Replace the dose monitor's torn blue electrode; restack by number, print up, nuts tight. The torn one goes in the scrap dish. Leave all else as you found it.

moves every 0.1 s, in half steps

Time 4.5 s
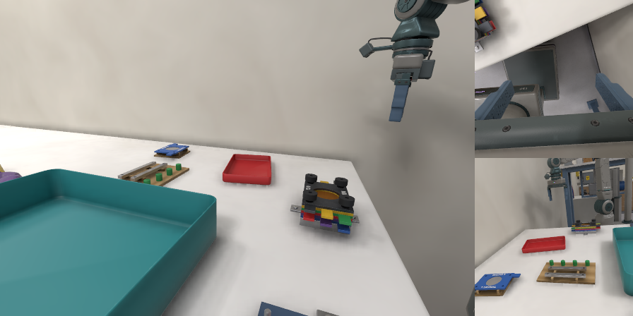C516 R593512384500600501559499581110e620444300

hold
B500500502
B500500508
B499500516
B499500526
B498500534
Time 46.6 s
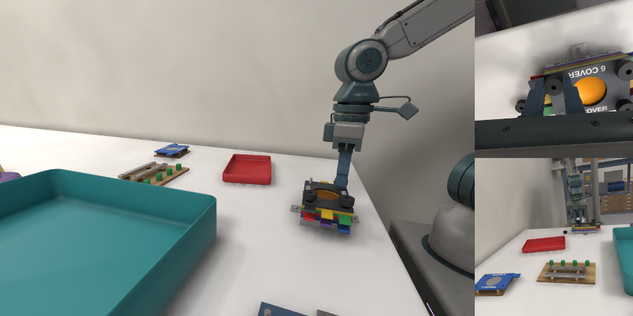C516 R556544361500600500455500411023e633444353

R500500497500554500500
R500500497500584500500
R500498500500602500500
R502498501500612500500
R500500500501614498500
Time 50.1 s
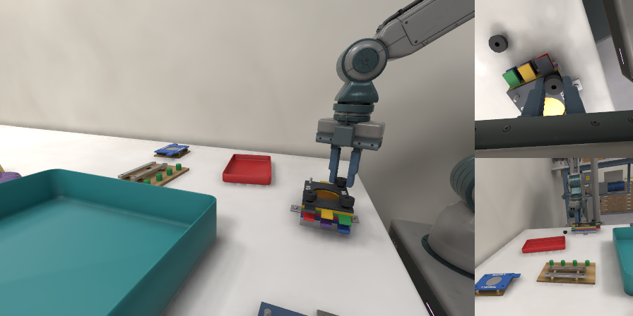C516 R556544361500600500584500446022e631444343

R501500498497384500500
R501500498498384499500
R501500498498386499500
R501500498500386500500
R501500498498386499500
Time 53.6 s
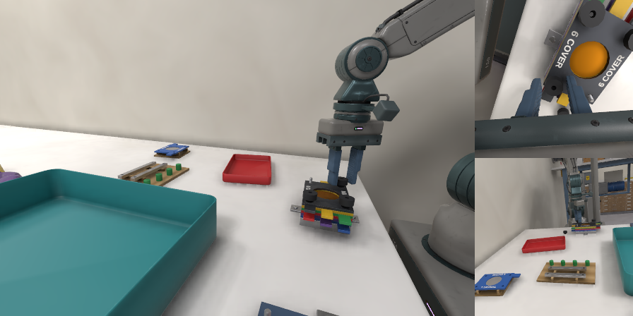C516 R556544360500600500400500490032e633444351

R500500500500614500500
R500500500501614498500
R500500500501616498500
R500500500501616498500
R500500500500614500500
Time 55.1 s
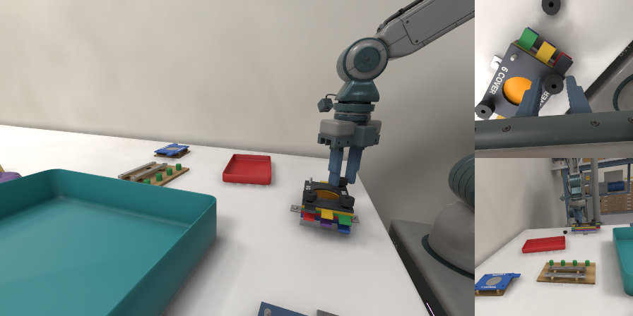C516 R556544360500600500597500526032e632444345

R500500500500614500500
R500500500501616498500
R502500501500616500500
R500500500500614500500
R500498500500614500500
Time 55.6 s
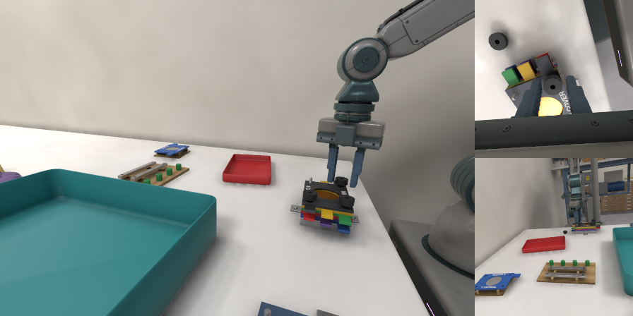C516 R556544360500600500575500433032e632445342

R500500500501612498500
R499500502501596498500
R500500500500570500484
R500500500500518500500
R500500500500464500500
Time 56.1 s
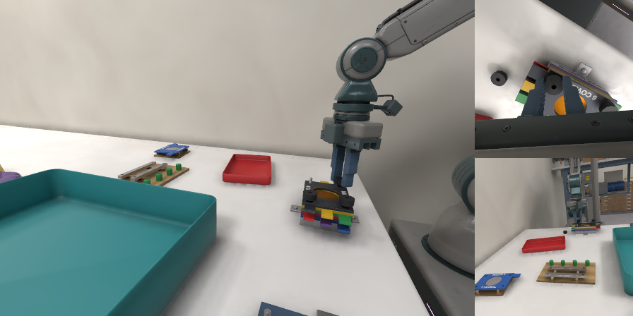C516 R556544361500600500530500405022e631445341

R501500498500420500500
R501500498499396502500
R501500498499386502500
R501500498499384502500
R501500498500384500500
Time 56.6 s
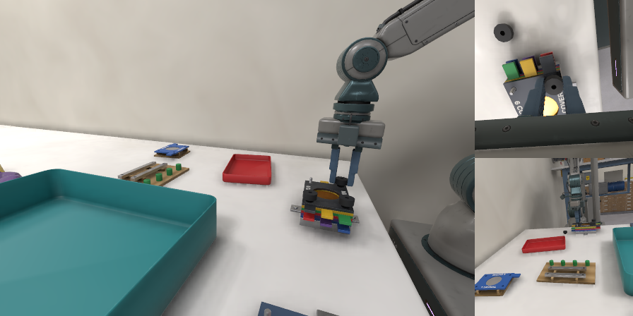C516 R556544361500600500593500463022e632444343

R501500498498384499500
R501500498498384499500
R501500498497384500500
R501500498497384500500
R501500498498386499500
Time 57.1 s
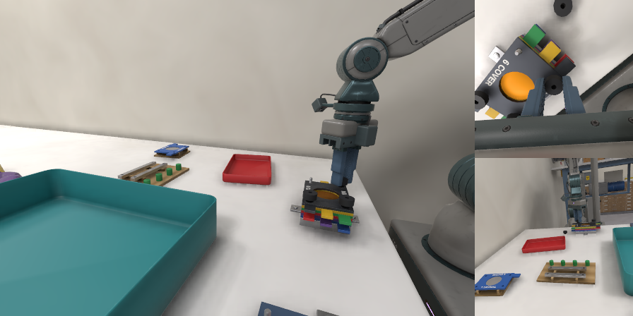C516 R556544361500600500581500559022e632444345

R501500498498386499500
R500500497498386499500
R500500497498384499500
R500498497497384500500
R500498497497386500500
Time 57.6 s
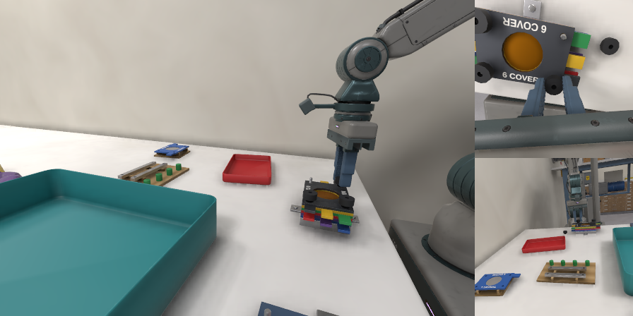C516 R556544361500600500495500600022e633444347

R500498497497386500500
R500498497497386500500
R500498497497386500500
R500498497498384499500
R500498497498384499500
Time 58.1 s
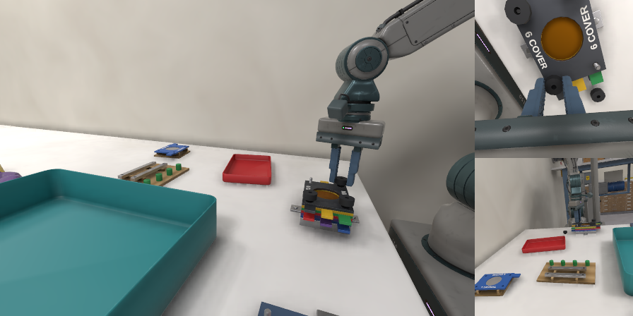C516 R556544361500600501414500551022e633444349

R500498497497386500500
R500498497497386500500
R500498497497386500500
R500498497498384499500
R500498497498384499500
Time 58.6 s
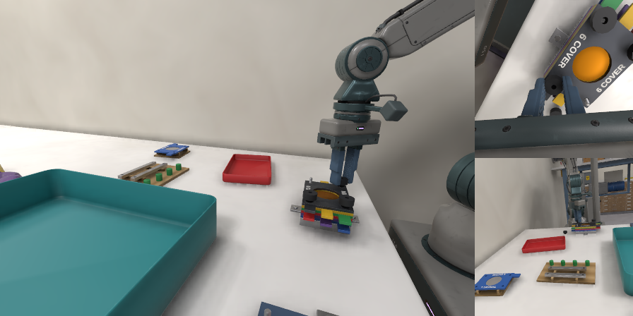C516 R556544361500600501410500456022e633444351

R500498497498388499500
R500498497498404499500
R501498498497426500500
R501498498498456499500
hold
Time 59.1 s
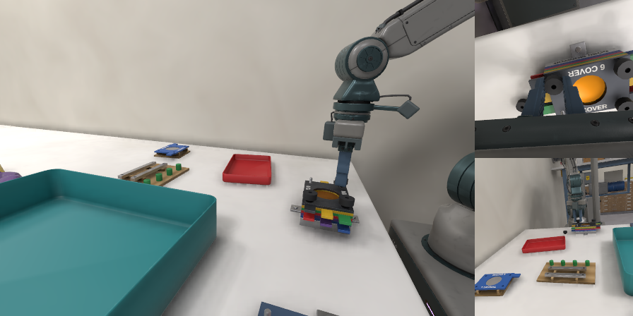C516 R556544361500600500455500411022e634444353

hold
hold
R501498498500526500511
R501498498500556500500
R501498498500586500500
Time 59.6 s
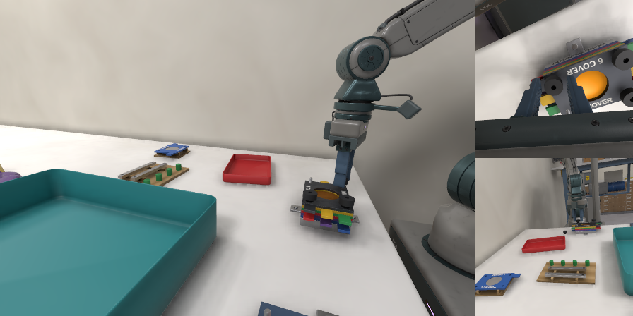C516 R556543360500600500435500424033e634444353

R500500500498604499500
R498502499500612500500
R500500500500614500500
R500500500500614500500
R500500500500616500500
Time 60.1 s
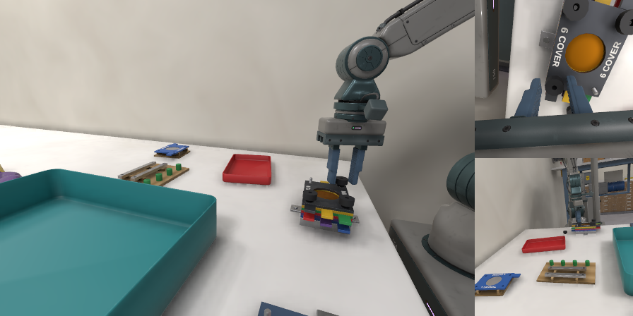C516 R556544360500600500401500510033e633444350

R500500500501616498500
R500500500501614498500
R500500500501614498500
R500500500500614500500
R500500500500614500500
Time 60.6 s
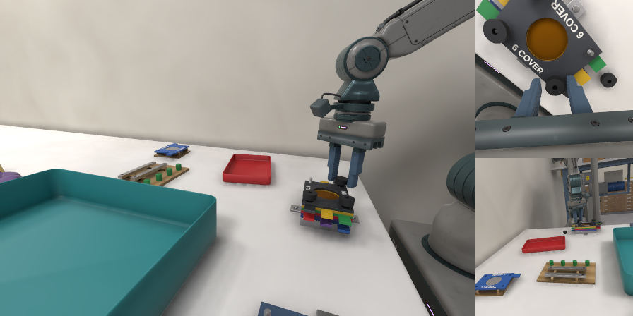C516 R556544360500600500454500589033e633444348

R500500500500612500500
R500500500500596500500
R500498500500572500483
R500498500500518500500
R500500500500464500500
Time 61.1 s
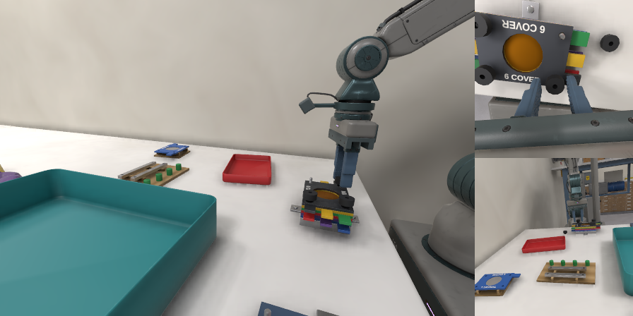C516 R556543360500600500506500600033e633444347

R500500500500420500500
R500500500500398500500
R500498497500388500500
R500498497500384500500
R500498497497384500500
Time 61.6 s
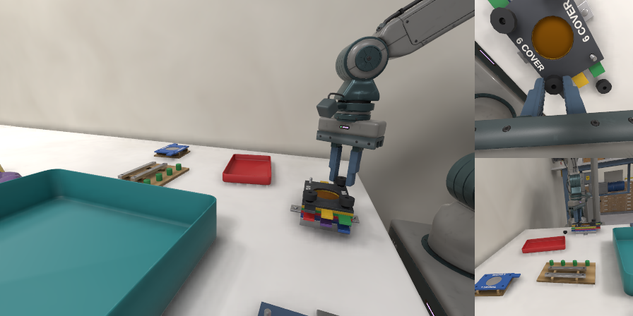C516 R556544361500600500426500567024e633444348

R500498497497384500504
R500498497499384502500
R500498497500384500500
R500498497498384499500
R500498497498384499500
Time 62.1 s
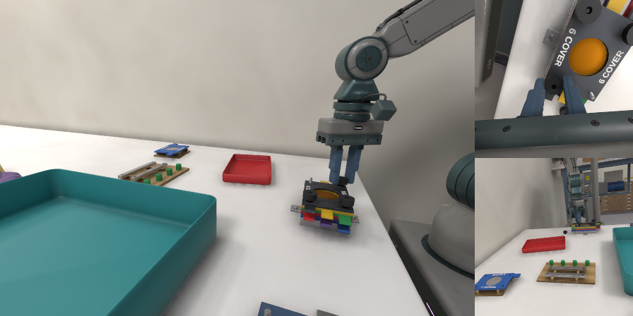C516 R556543361500600500403500475024e633444351

R500496497497384500500
R500496497497386500500
R501498498499402502500
R501500498500424500500
R501500498500456500500
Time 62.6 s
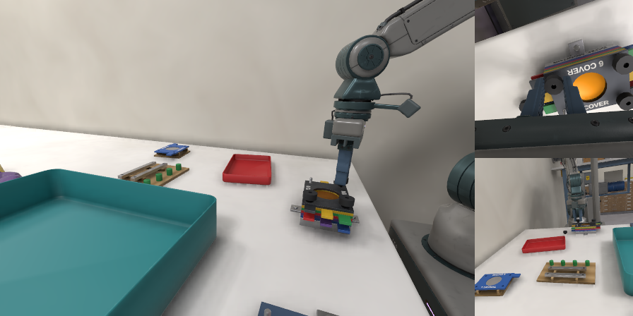C516 R556543361500600500452500412024e634445353

hold
hold
hold
R501486498498512499500
R500472497498526499500
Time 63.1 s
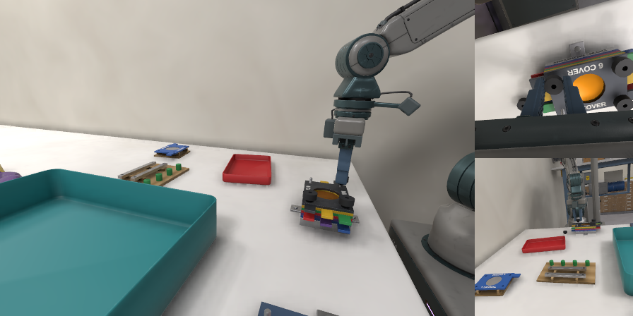C516 R556541360500600500451500413024e634445353

R500464497500550500500
R498470496500570500500
R493482478500582500500
R487492454501586498500
R478500425501588498500
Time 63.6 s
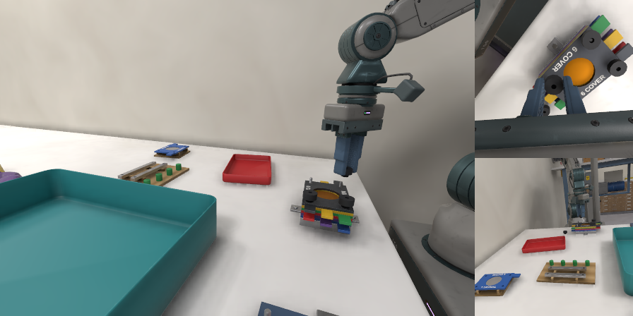C516 R554536354500600500409500459024e636445351

R471500403500588500500
R467500386500590500500
R465504382500590500500
R468520390500590500500
R472538407500590500500
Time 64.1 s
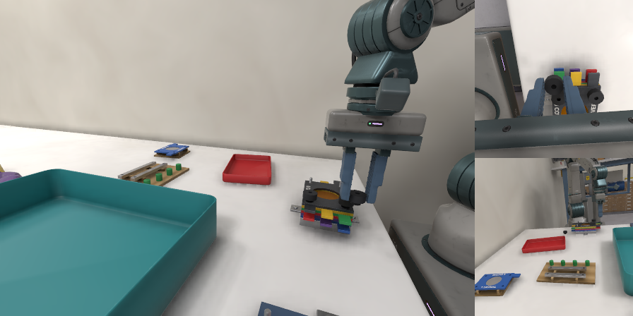C516 R546539327500600500406500534024e625444348

R481556436500590500500
R489566464499588502500
R496564486499586502500
R500556497500580500500
R500538500500562500500
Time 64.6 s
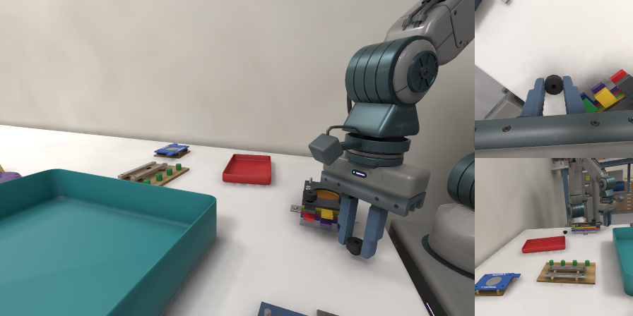C516 R544554320500600500452500588024e613445345

R502524501500542500500
R500510500502522501500
R499504502500508500515
R499500502500500500500
hold
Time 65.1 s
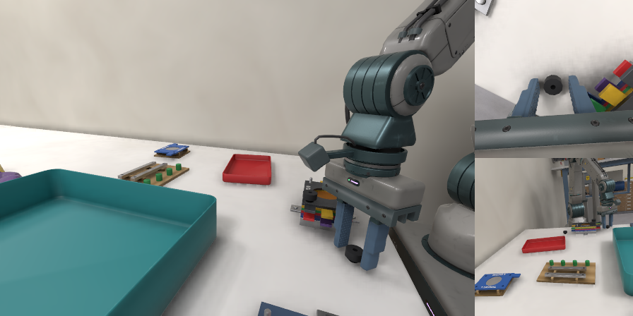C516 R544556320500600500465500594039e611445345

hold
hold
hold
R500486500500518500500
R500470500500542500500
R500448503500572500500
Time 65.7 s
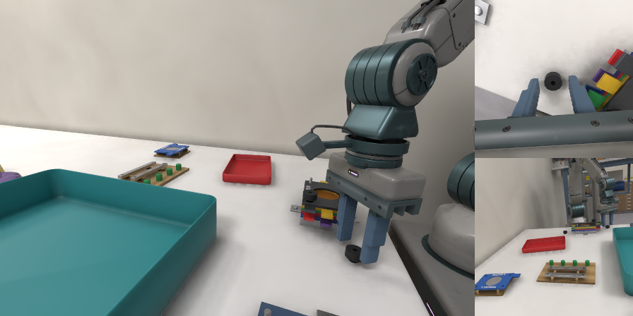C516 R544552320500600500482500598039e612445345

R496436507500596500500
R493436518500610500500
R488446529500614500500
R482468542501614498500
R478486553501612498500
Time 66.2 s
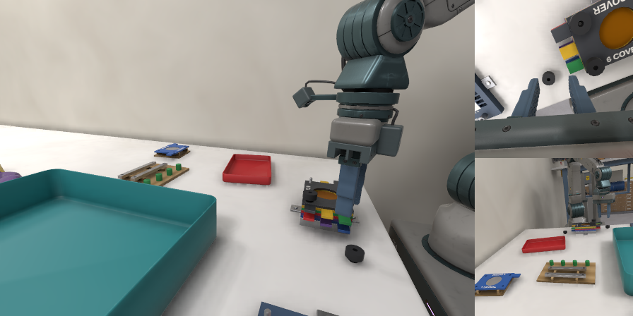C516 R541539326500600500570500572039e619444347

R475498563501612498500
R473500567502614501500
R476502561502614501500
R478502550500614500500
R484500537500614500500
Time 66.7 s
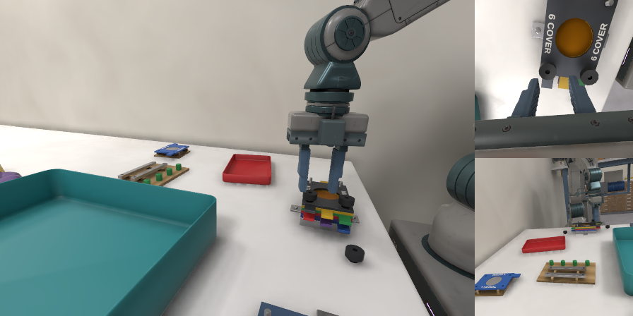C516 R535539341500600499598500481039e615444348

R489502525501614498500
R497510513503612500500
R499522504503608500500
R500526500502586501500
R500522500500562500500
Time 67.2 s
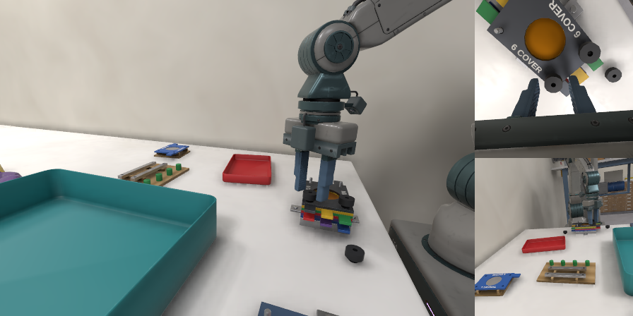C516 R534543343500600500550500413039e613445349

R500512500500532500500
R500504500500512500500
hold
hold
R500500500500500500472
hold
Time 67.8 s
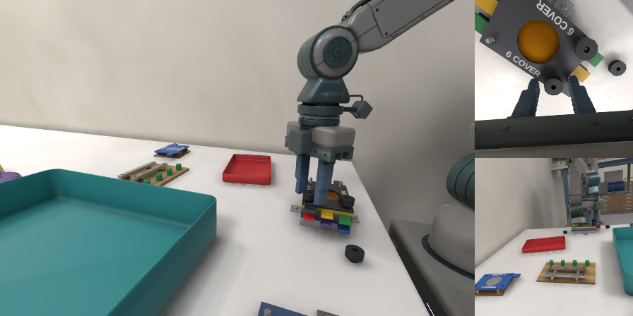C516 R534544343500600500541500409028e612445349

hold
hold
R501500498500486500500
R501500498500462500500
R501500498500432500500
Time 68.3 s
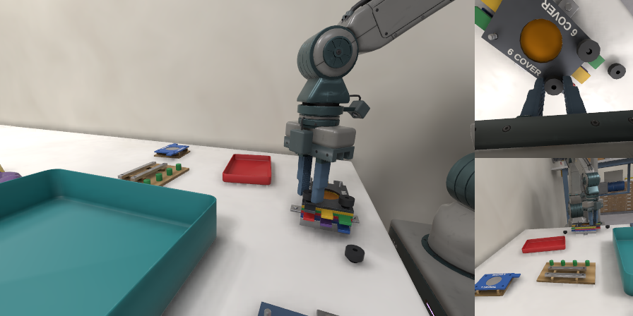C516 R534544343500600500550500413024e612445349

R501498498499406502500
R500498500499390502500
R501498498497384500500
R501498498498384499500
R501498498498384499500
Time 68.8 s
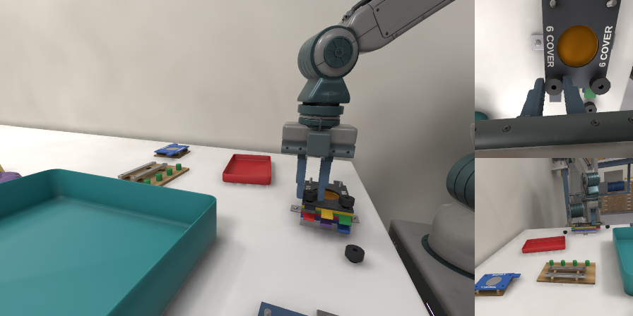C516 R534544343500600500599500486024e612445349

R501498498498384499500
R501498498498386499500
R501498498498386499504
R501498498498386499500
R501498498498384499500
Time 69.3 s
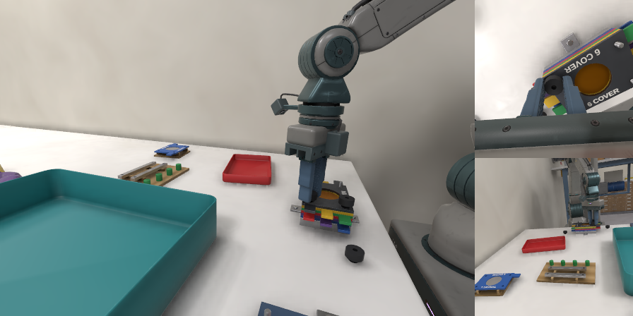C516 R534544343500600500566500575024e612445349

R501498498498384499500
R501498498498386499500
R501498498498386499500
R501498498498386499500
R501498498498384499500
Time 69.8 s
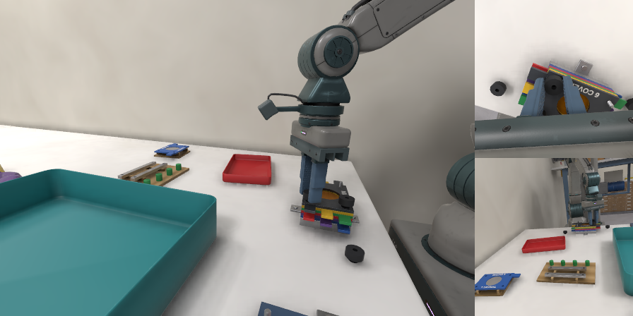C516 R534544343500600500474500596024e612445349

R501498498498384499500
R501498498497384500500
R501498498497386500500
R501498498498386499500
R501498498498386499500
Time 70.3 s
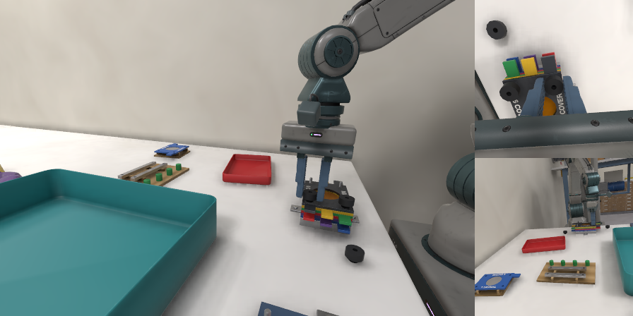C516 R534544343500600500405500530024e612445349

R501498498498384499500
R501498498498384499500
R501498498498386499500
R501498498498386499500
R501498498498386499500
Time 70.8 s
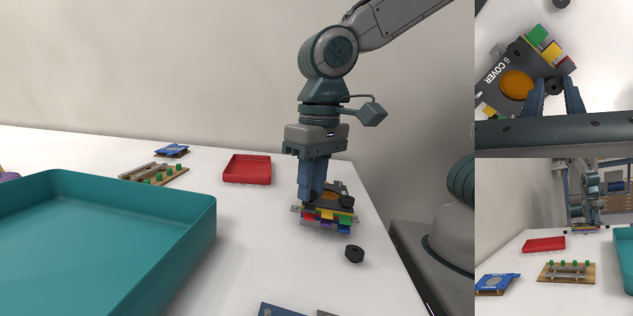C516 R534544343500600500422500437024e612445349

R501498498500394500500
R501498498500412500500
R501498498500440500500
R501498498498472499500
R501498498498492499500
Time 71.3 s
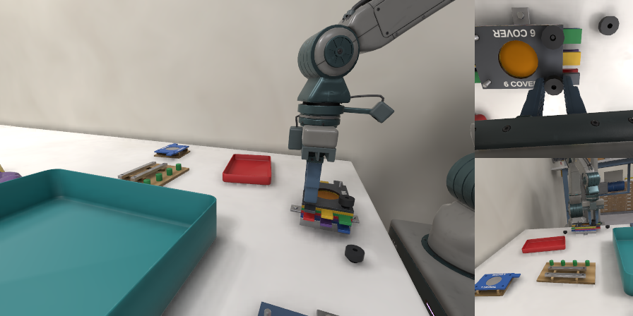C516 R534544343500600500476500403024e612445349

hold
hold
R501498498500526500510
R501498498500556500509
R500498500500586500500
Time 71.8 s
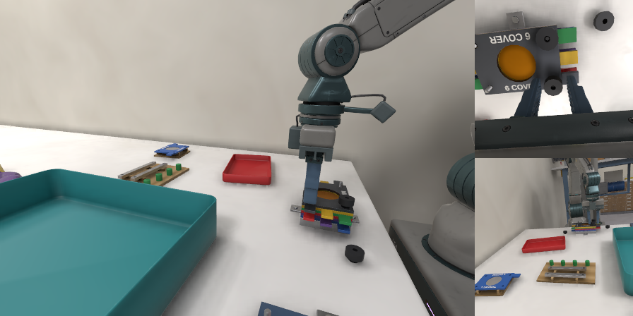C516 R534544343500600500460500408033e612445349

R499500502500602500500
R499500502500612500500
R500500500500614500500
R500500500500616500500
R500500500500614500500
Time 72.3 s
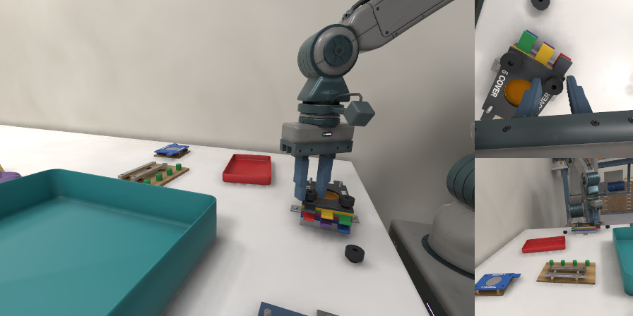C516 R534544343500600500402500478033e612445349

R500500500501614498500
R500500500501614498500
R500500500501616498500
R500500500502616501500
R500500500502614501500
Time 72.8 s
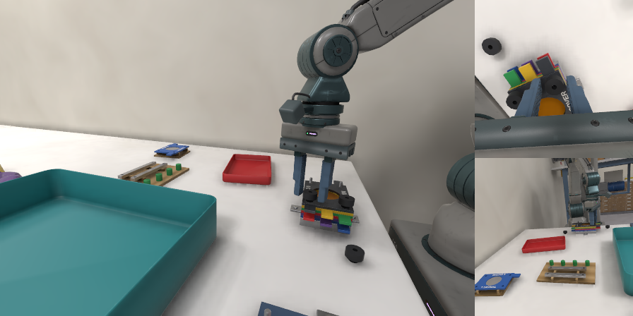C516 R534544343500600500428500570033e612445349

R500500500500614500500
R502500501500614500500
R500500500500614500500
R500500500501614498500
R500500500501616498500
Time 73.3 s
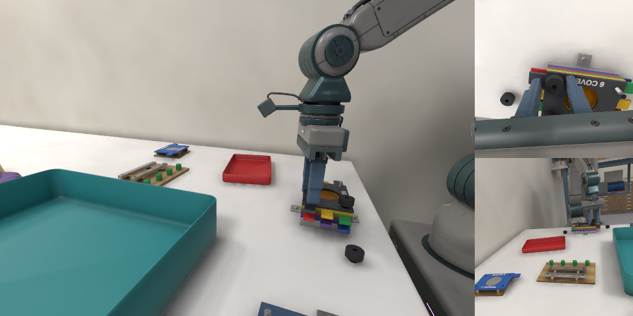C516 R534544343500600500519500598033e612445349

R500500500500616500500
R500498500500614500500
R500500500500614500500
R500500500500614500500
R500500500502616501500
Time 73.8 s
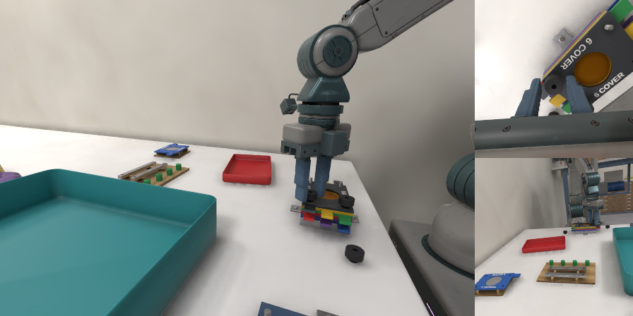C516 R534544343500600500592500538033e612445349

R500498500500616500500
R500500500501614498500
R500500500501614498500
R500500500502614501500
R500500500502612501500
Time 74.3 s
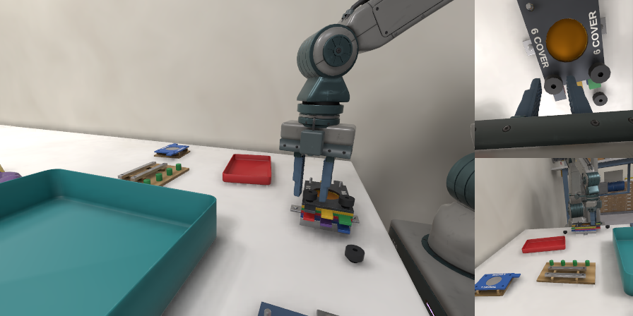C516 R534544343500600500582500443033e612445349

R502500501500596500500
R500500500500570500483
R500500500500518500500
R500500500500466500500
R501500498500422500500
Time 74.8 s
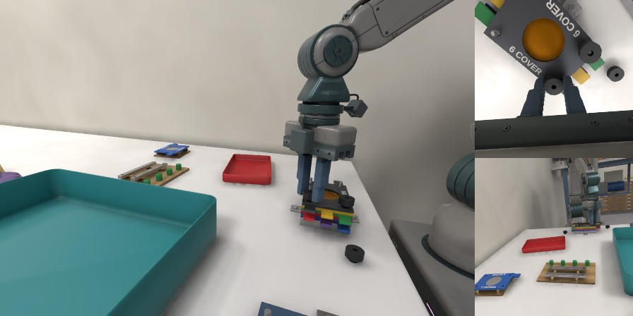C516 R534544343500600500555500417024e612445349

R501500498500396500500
R501500498498386499500
R501500498498384499504
R501500498498384499500
R501500498498386499500
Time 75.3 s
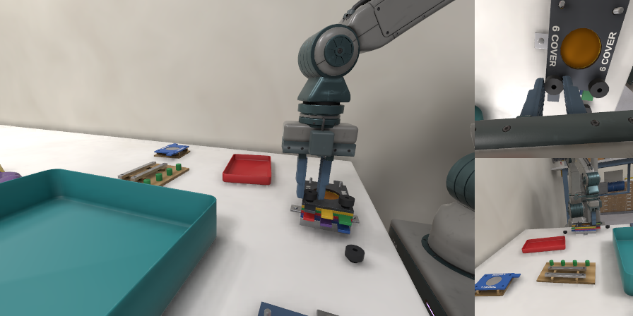C516 R534544343500600500600500496024e612445349

R501500498498386499500
R501500498498386499500
R501500498498384499500
R501498498498384499500
R501498498498384499500
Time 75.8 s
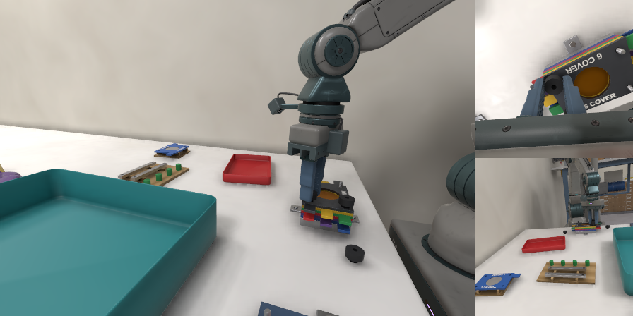C516 R534544343500600500558500581024e612445349

R501498498498386499500
R501498498498386499500
R501498498498386499500
R501498498498384499500
R501498498498384499500
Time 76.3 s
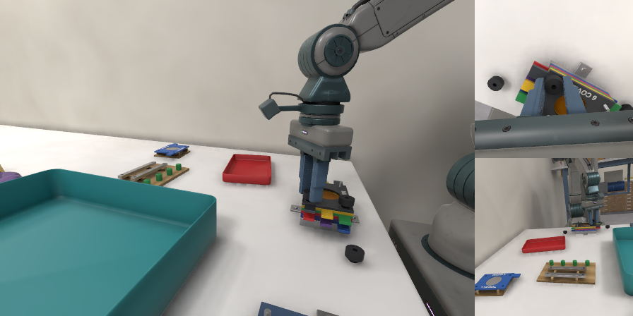C516 R534544343500600500464499593024e612445349

R501498498498386499500
R501498498498386499500
R501498498498386499500
R501498498498384499500
R501498498498384499500
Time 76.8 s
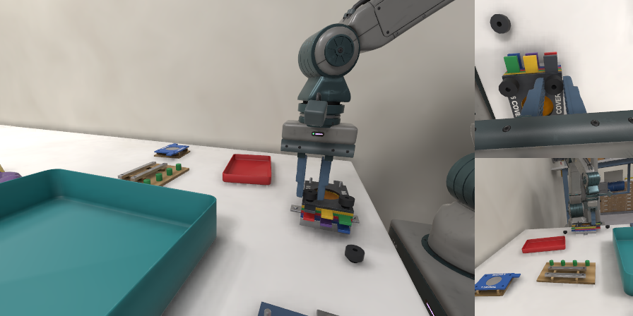C516 R534544343500600501402499521024e612445349

R501498498498384499500
R501498498498386499500
R501498498498386499500
R501498498498386499500
R501498498498388499500
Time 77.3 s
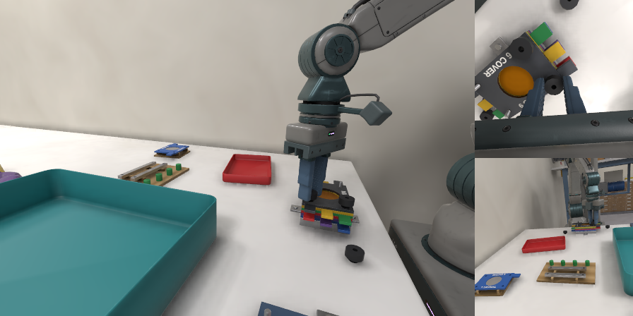C516 R534544343500600500429500430024e612445349

R501498498498402499500
R501498498498424499500
R501498498498456499500
hold
hold
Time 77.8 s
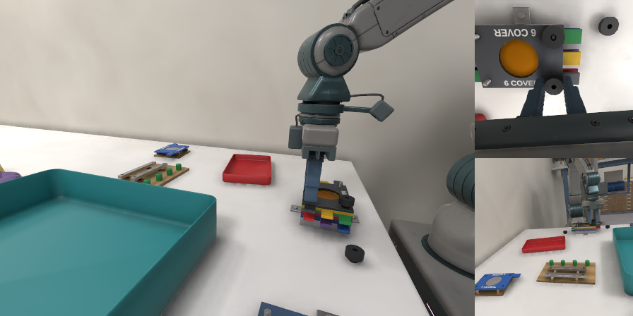C516 R534544343500600500476500403024e612445349

hold
R501498498500526500510
R501498498500556500509
R500498500500586500500
R499500502500602500500
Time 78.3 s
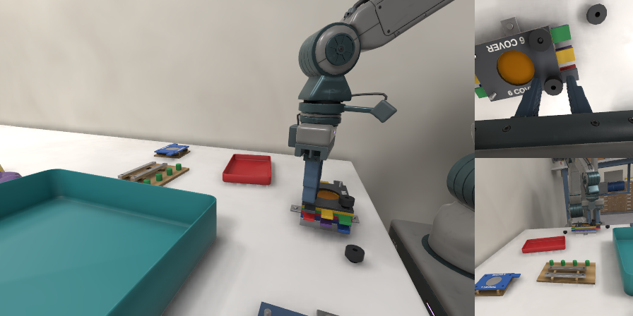C516 R534543343500600500447500416033e612445349

R500500500500612500500
R500500500500614500500
R500500500500616500500
R500500500500616500500
R500500500500614500500
